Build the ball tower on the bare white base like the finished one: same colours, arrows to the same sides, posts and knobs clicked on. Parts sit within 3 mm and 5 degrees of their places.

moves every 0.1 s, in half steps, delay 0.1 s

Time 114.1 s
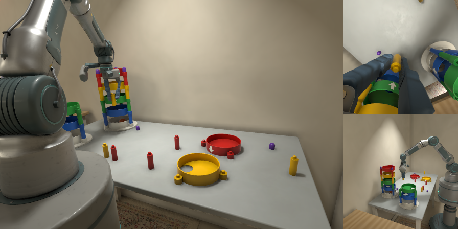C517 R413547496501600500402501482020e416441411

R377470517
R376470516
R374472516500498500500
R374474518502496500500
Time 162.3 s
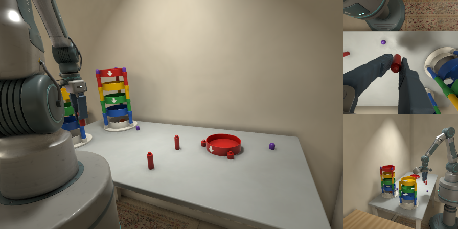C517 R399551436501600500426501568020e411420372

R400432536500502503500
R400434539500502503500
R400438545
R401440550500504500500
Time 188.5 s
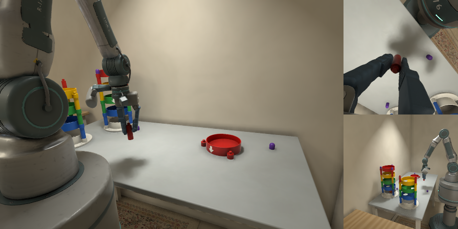C517 R449565424502600500400502495020e428422376

R406428566500504502500
R406430567
R407432567500502504500
R405432568500502504500
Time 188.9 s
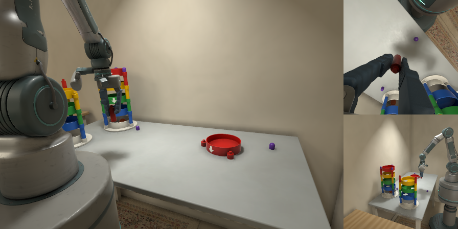C517 R430550437502600500400502497020e420420371

R403434570500504502500
R402436571
R402438570500502502500
R403440570500502502500
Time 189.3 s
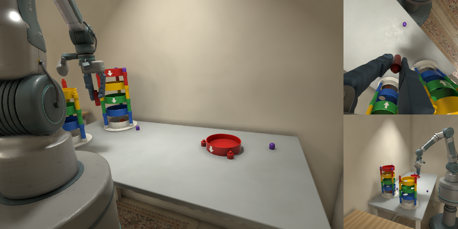C517 R411535451502600500400502499020e415421374

R403444570
R401446571502502502500
R403454569502502502500
R408464566500502502500
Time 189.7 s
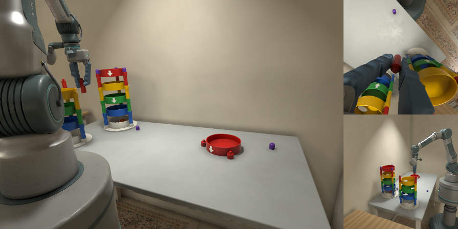C517 R391523466501600500400501500020e409424382

R426484552500502502500
R450506536
R474514518
hold
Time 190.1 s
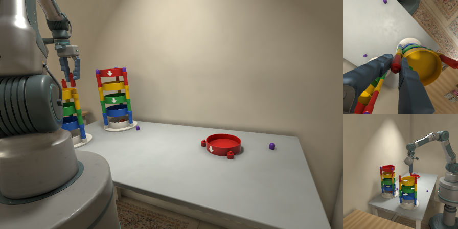C517 R376519477501600499400501502020e402429392

R496504500
hold
hold
R498504500500500498500
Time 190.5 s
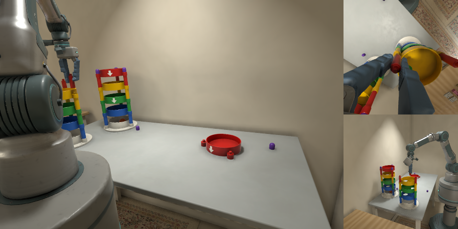C517 R375520478500600500400500502020e402430393

R500508500
R502512500
R502514500
R500514498
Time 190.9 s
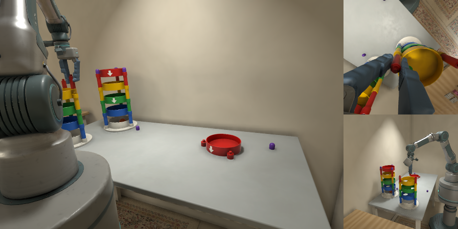C517 R376521478501600500400501502020e402430393

R498514498
R496514500
R496514500
R498512500
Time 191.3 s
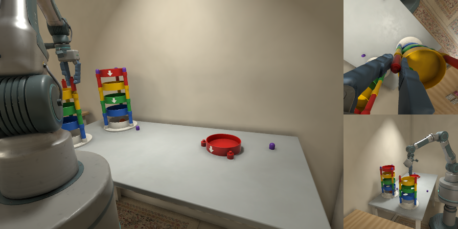C517 R376523478501600500400501502020e401430394

R498512498
R498512498
R498514498
R498516498
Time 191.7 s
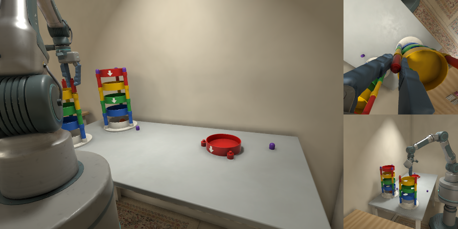C517 R376525477501600500400501502020e401431394

R498514498
R498514498
R498520500
R498524500
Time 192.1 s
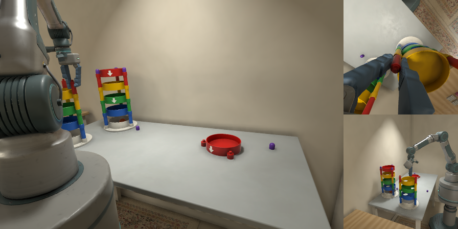C517 R376527477501600501400501502020e401431394

R498528498
R498532498
R498538498
R496502500500500500500
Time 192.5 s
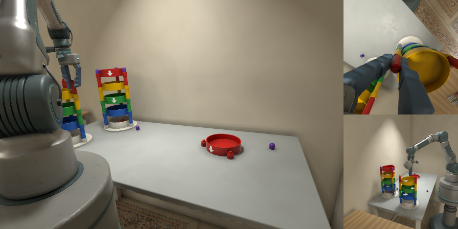C517 R376527478501600501400501502020e401431395

hold
hold
hold
hold
